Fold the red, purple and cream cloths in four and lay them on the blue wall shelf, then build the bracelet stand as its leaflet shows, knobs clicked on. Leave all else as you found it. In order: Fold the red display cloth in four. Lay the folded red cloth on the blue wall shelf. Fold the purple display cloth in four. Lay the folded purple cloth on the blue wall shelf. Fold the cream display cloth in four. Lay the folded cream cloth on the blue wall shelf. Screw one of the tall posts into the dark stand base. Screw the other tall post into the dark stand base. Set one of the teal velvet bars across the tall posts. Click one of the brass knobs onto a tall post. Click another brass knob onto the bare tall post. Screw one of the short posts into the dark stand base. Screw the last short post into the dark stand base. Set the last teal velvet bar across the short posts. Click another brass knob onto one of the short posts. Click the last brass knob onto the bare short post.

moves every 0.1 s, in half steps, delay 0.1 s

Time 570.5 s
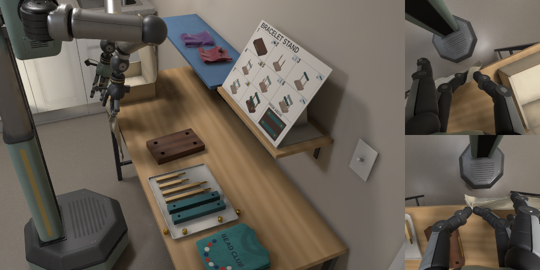C538 R406737591479597491460500592000t500490644i523577645m500508646r477577645e459624551 L384737642475597500509502600000t500510646i523415642m500492648r477415642e395624700

R503550500501500499500t500506497m500491496e493542496 L503550500501498496500
R504546498501500496500e492536500 L504548498501496496500e490544499
R506546503504500493500 L507546501503496494500e483552501
R512546508507500487500e488546492 L511546505505496489500e486544498
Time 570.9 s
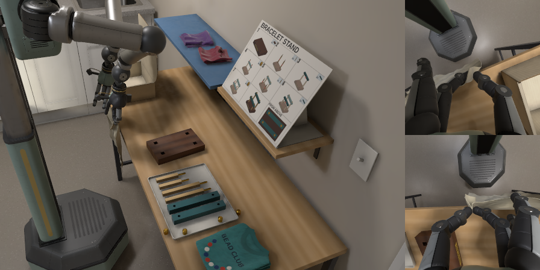C538 R407748591480598491460500592000t500490644i523577645m500508646r477577645e457632551 L385748642477597501507501600000t500510646i523415642m500492648r477415642e393633698

R520546511508500483500t500506498e487548488 L520546511508496483500
R529536513509500481500t500507497m500490495 L529536513509496478500
R536524514509500481500 L534524513509496478500e493520499
R537512516508500483500m500491496 L537512513508496483500e486522506
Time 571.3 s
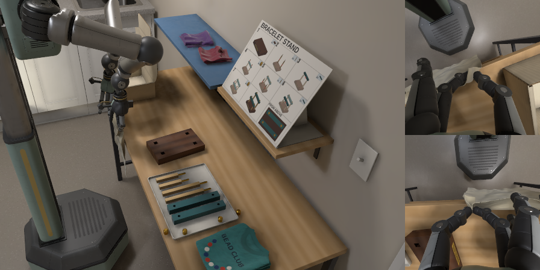C538 R412758594491600496460500592000t500490644i523577645m500508646r477577645e455641549 L390758644487599506504495600000t500510646i523415642m500492648r477415642e391641697

R537504519508500483500e497508494 L539506517508496483500e489514506
R542500520508500483500e495514487 L543500521508496483500
R546500518507500484500e498508487 L546500518505498483500
R542500517507500487500 L543500516505498486500
